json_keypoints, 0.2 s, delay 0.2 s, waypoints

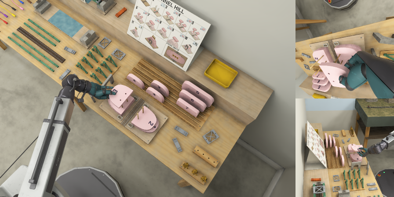R 642 164 144, 65 -75 -6, -2 5 -100, 9, tips 15 34 122, 22 58 122, 5 59 123, -12 62 118, -27 55 107. Base. Camera 381 -296 1386, 27 23 -93, 66 -76 0
{"arm": {"points": [563.4, 254.4, 150.2, 642.1, 163.0, 158.2, 641.5, 164.6, 128.9], "thumb": [15.0, 34.0, 121.6], "index": [21.6, 58.0, 121.9], "middle": [4.7, 58.8, 122.9], "ring": [-12.3, 62.1, 118.4], "little": [-27.3, 54.8, 107.1]}, "base": [0.0, 0.0, 0.000]}

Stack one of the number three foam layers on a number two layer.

{"arm": {"points": [563.2, 254.6, 142.4, 641.9, 163.5, 145.7, 641.4, 164.6, 125.5], "thumb": [16.9, 48.3, 116.3], "index": [20.8, 48.8, 119.0], "middle": [4.0, 54.5, 121.3], "ring": [-12.3, 61.4, 118.8], "little": [-27.3, 55.2, 107.4]}, "base": [-0.4, -0.4, 0.000]}
